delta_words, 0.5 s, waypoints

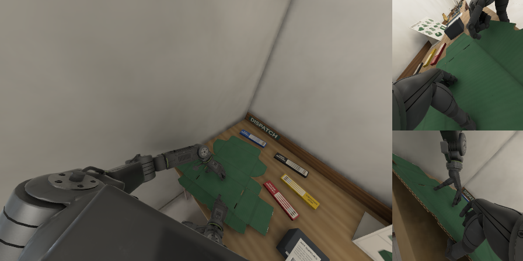R 102 722 139, 16 92 36, 37 -39 84, 31, tips 13 8 91, 13 68 91, 5 36 62, -8 34 56, -18 33 50. L 107 744 296, 1 100 -3, -90 2 43, 81, tips 12 12 103, 18 -89 104, 3 -90 104, -11 -90 102, -24 -88 86. Base. Head 24 49. Camera 758, 0 76 65, 100 0 0

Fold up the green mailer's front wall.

R right 40 up 24 away 53 tipnear 1 cw 12 tipleft 1 close 4t499504498i500500500m500500500r500500500l500500500 L left 2 down 10 near 1 tipleft 1 close 1t502498501m501500501 B500500500
